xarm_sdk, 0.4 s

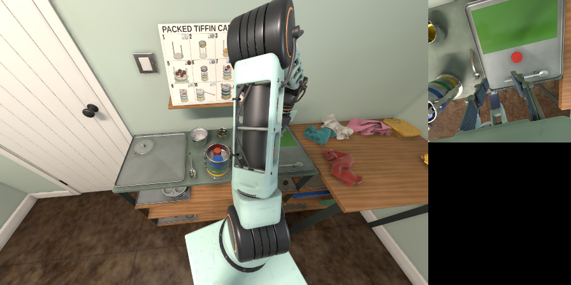R 365 -331 167, -1 1 -100, -21 -98 -1, 63. Base. Head -20 48. Camera -6 108 689, 63 -23 -74, -34 -94 0
arm.set_servo_cartesian([365.2, -331.3, 166.7, -179.7, 0.4, -12.0])
arm.set_gripper_position(385)
base.move(0.0, 0.0, 0.0)
head.move(-20.0, 48.0)

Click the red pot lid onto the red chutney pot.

arm.set_servo_cartesian([366.2, -406.3, 116.7, -180.0, 0.0, -10.7])
arm.set_gripper_position(403)
